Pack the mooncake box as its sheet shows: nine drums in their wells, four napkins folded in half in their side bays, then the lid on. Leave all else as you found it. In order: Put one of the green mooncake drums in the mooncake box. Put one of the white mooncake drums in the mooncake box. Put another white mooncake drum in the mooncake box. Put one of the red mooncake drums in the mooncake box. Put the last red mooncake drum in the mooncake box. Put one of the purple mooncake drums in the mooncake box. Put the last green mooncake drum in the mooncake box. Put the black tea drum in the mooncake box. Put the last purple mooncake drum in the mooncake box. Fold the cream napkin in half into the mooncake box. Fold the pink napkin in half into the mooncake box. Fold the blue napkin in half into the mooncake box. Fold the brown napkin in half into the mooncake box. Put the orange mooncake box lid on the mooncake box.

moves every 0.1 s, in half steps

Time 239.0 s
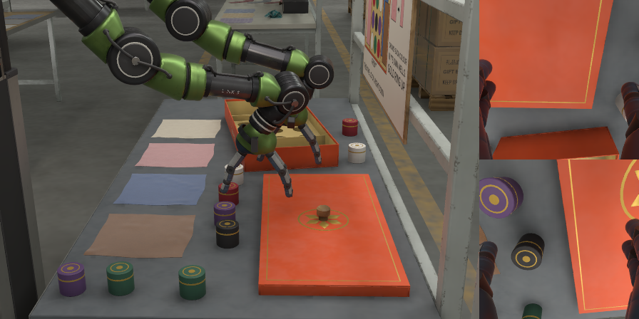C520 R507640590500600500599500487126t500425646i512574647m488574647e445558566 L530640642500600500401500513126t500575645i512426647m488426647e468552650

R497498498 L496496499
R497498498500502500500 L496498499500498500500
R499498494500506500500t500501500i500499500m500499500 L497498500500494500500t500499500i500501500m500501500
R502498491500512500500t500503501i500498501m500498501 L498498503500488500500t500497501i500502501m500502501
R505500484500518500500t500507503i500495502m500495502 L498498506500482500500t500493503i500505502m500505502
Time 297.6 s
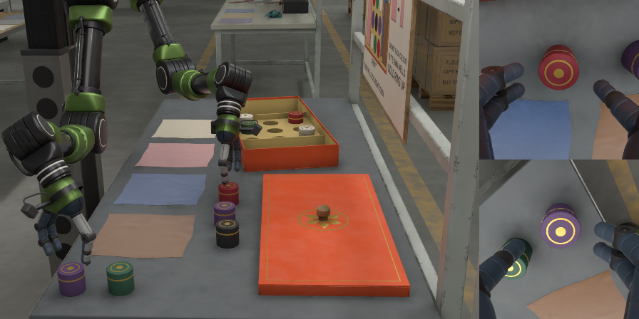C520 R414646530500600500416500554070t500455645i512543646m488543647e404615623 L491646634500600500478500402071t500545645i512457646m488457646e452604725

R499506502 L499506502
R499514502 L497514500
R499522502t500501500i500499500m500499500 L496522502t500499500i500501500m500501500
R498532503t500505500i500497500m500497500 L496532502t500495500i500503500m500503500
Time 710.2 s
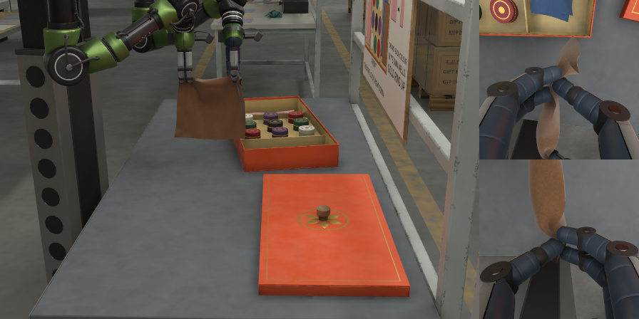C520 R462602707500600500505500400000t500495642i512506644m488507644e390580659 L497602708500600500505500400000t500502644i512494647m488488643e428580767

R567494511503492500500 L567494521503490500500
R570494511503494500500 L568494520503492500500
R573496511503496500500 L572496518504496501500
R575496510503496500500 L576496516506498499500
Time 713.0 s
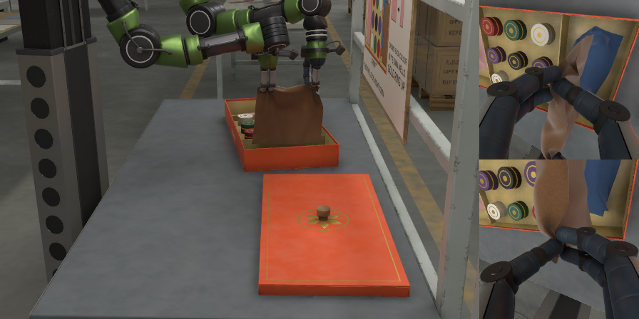C520 R518610709496591540509540409000t500495642i512506644m488507644e436570664 L552610713496591541509541409000t500502644i512494647m488488643e476566744

R501508496507500500500 L499510494507500500500
R500506497 L498506496
R500502497503500500500 L498502499503500500500
hold
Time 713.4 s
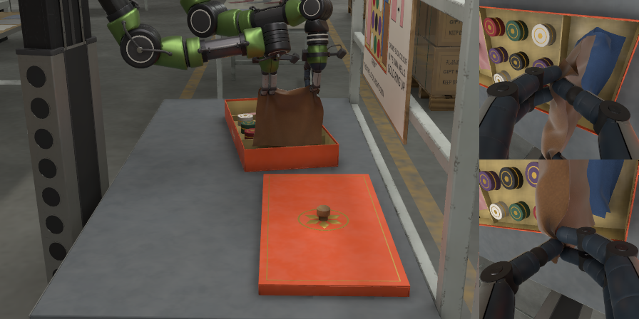C520 R519612708495590543509543410000t500495642i512506644m488507644e436570664 L553612713496590544509544411000t500502644i512494647m488488643e476565743

hold
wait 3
R496498499
hold
hold
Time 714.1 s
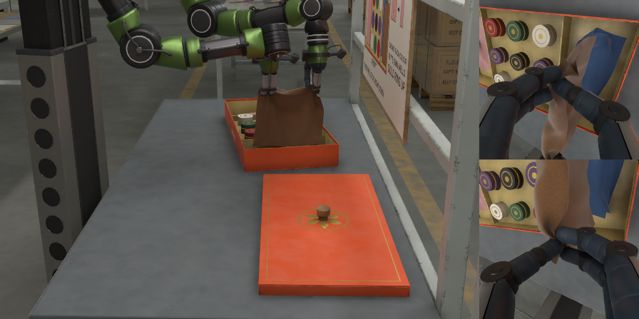C520 R519612708496590544509544411000t500495642i512506644m488507644e436570664 L553612713496590544509544411000t500502644i512494647m488488643e476565743

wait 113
R498500499 L497500498
R498502496 L498502496
R499504492 L497504490
R500506487 L499506484
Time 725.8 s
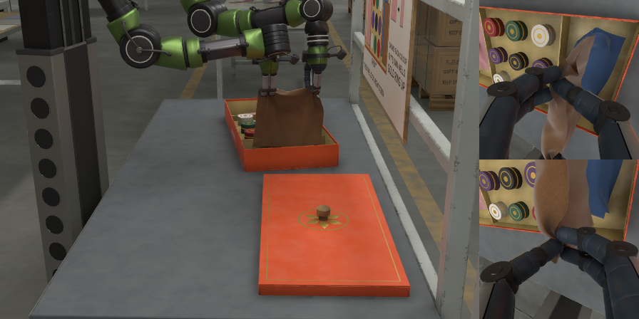C520 R519612707496590544509544411000t500495642i512506644m488507644e436570663 L553613712496590544509544411000t500502644i512494647m488488643e476565742

R499510482 L500508480
R500514477 L501510476
R500516474 L501512473
R501516473 L500514470
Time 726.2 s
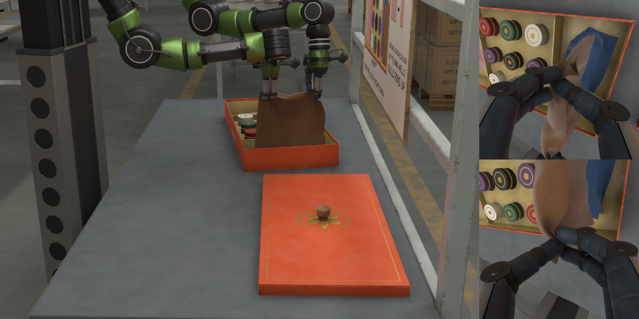C520 R519615704496590544509544411000t500495642i512506644m488507644e436570662 L553614708496590544509544411000t500502644i512494647m488488643e478563740

R501518473 L500516470
R501518473 L499516472
R501518476 L499514472498498499500
R500518477 L500514474
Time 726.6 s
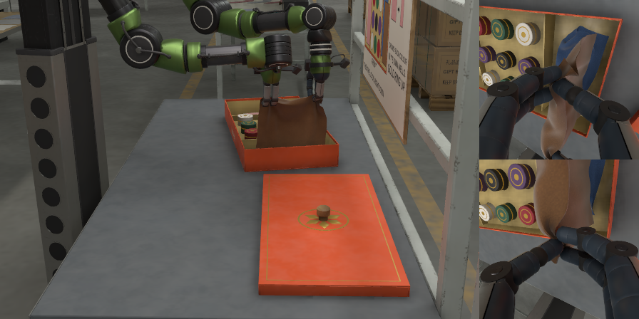C520 R519618699496590544509544411000t500495642i512506644m488507644e437570661 L554617703496590544510544411000t500502644i512494647m488488643e479562738

R500516480500500500500 L500514477
R499518482 L500514480
R498518486 L499516482
R499518489 L499516484
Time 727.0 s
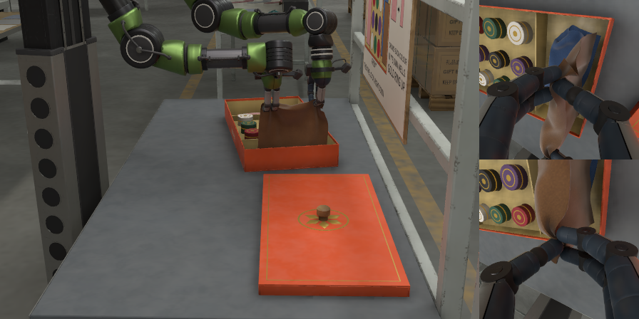C520 R520621697495590544509544411000t500495642i512506644m488507644e437570660 L554620700495590544510544411000t500502644i512494647m488488643e480560736

R499516492 L499516489
R499516494 L498516493
R498516499 L497516498
R496516505 L498516503
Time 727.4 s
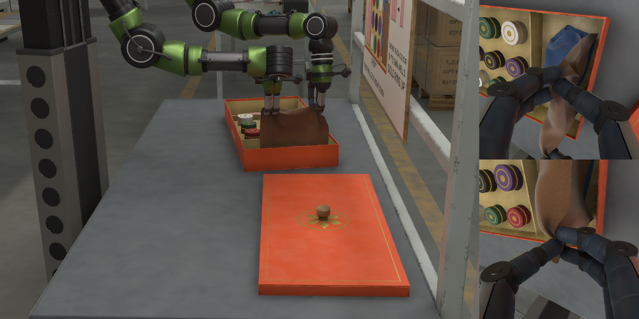C520 R520624696495590544509544411000t500495642i512506644m488507644e438569659 L554623699495590544510544411000t500502644i512494647m488488643e481559735

R497516508 L497516508
R496516512 L496516512
R496516515 L496516515
R495516516 L497516518
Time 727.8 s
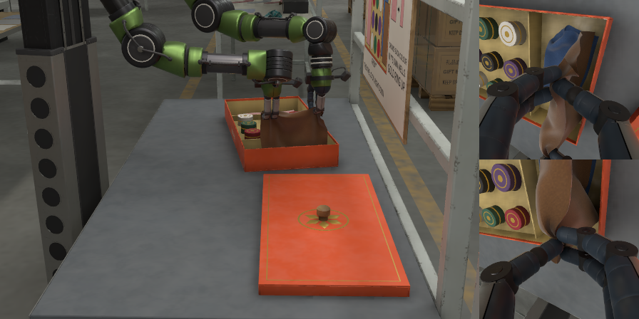C520 R520627698495590544509544411000t500495642i512506644m488507644e438569660 L554626700496590544510544411000t500502644i512494647m488488643e480560736

R497516518 L497516518
R495518519 L495518519
R495518519 L495516519
R495516519 L495516519
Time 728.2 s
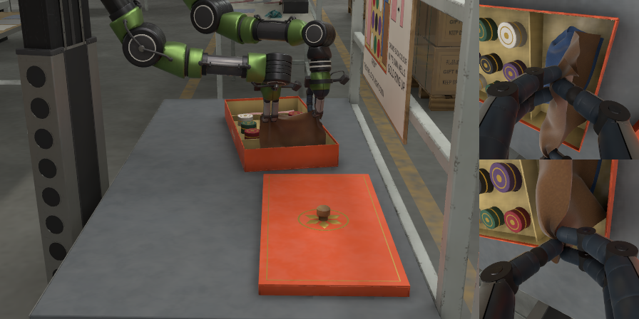C520 R519630701495590544509544411000t500495642i512506644m488507644e439569661 L554629703496590543510544411000t500502644i512494647m488488643e479561737

R497514518 L497514518
R496512515 L496512515
R497508510 L496510512
R497506508
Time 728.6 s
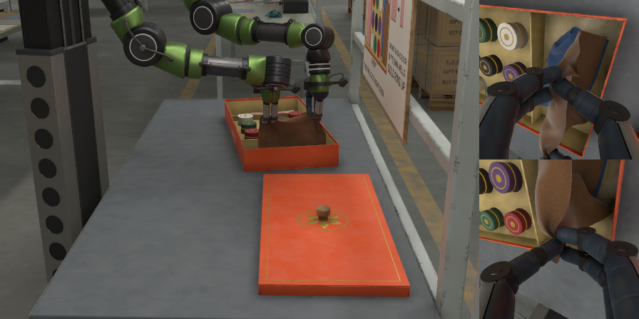C520 R519632703495590544509544411000t500495642i512506644m488507644e439569662 L553631706496590543510544411000t500502644i512494647m488488643e479562739

L496502505
R498500503
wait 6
L497496500
hold
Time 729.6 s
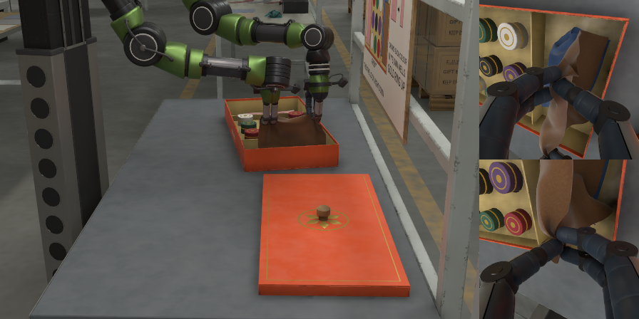C520 R519632703495590544509544411000t500495642i512506644m488507644e439569662 L553631706496590543510544411000t500502644i512494647m488488643e478562739

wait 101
L498500503
R496500505
R497500508 L498502506
R495500514 L497504508
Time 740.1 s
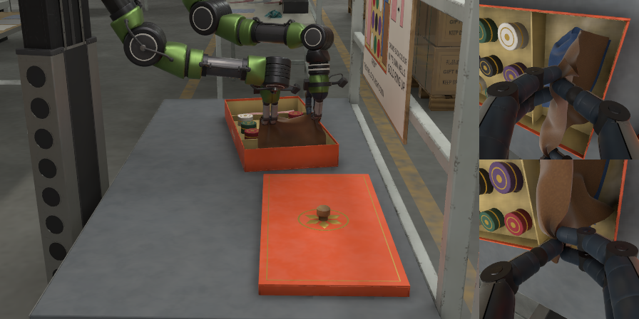C520 R519632704495590544509544411000t500495642i512506644m488507644e439569662 L553631706496590543510544411000t500502644i512494647m488488643e478563739

R495502516 L496506512
R494502521 L493508515
R494502524 L495510516
R493502525 L494512518502500501500
